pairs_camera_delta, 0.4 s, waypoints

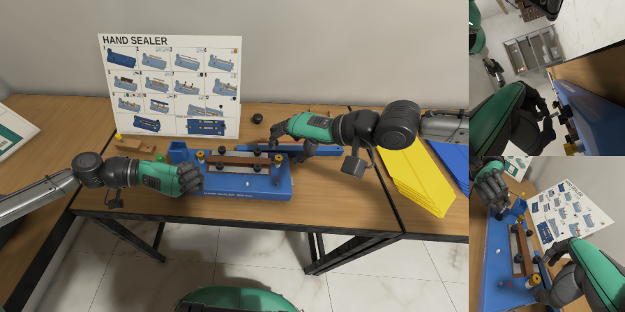R 124 -11 484, -20 47 86, -77 -62 16, 46, tips 15 17 124, 24 77 125, 7 78 125, -10 40 66, -22 40 59. L -84 37 489, 66 -30 69, -72 -51 47, 0, tips 18 -36 106, 19 -53 108, 6 -44 68, -10 -41 61, -22 -40 55. Base. Head 4 43. Camera 495, -1 -62 -79

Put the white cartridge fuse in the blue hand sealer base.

R: position x=+0 y=+1 z=+0 grip=-1 thumb thumb_x=+0 thumb_y=+0 thumb_z=+0 index index_x=+0 index_y=+0 index_z=+0 middle middle_x=+0 middle_y=-1 middle_z=+0 ring ring_x=+0 ring_y=+0 ring_z=+0 little little_x=+0 little_y=+0 little_z=+0 | L: position x=-2 y=+1 z=+1 rotation rx=+6.8 ry=-1.4 rz=-2.5 grip=+1 thumb thumb_x=+0 thumb_y=-3 thumb_z=-1 index index_x=+1 index_y=+3 index_z=-2 middle middle_x=+0 middle_y=+0 middle_z=+0 ring ring_x=+0 ring_y=+0 ring_z=+0 little little_x=+0 little_y=+0 little_z=+0
